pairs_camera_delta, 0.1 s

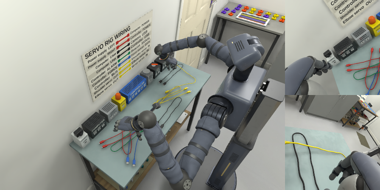R 230 -209 1691, 4 70 71, 99 -10 5, 9, tips 15 30 124, 15 64 125, 7 43 72, -10 40 66, -21 39 59. L -60 175 1002, 0 68 73, 82 42 -39, 96, tips 15 12 123, 21 -106 124, 4 -106 125, -13 -107 122, -28 -104 102. Base. Camera 1172, 0 -68 -73

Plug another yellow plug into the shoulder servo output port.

R: position x=-8 y=+26 z=-24 rotation rx=-8.0 ry=+8.2 rz=+9.5 grip=-1 thumb thumb_x=+1 thumb_y=+1 thumb_z=-1 index index_x=+0 index_y=-1 index_z=+0 middle middle_x=-1 middle_y=+0 middle_z=+2 ring ring_x=+0 ring_y=+0 ring_z=+0 little little_x=+0 little_y=+0 little_z=+0 | L: position x=+1 y=+0 z=+0 | base forward=+0 left=+0 turn_left=+0.0
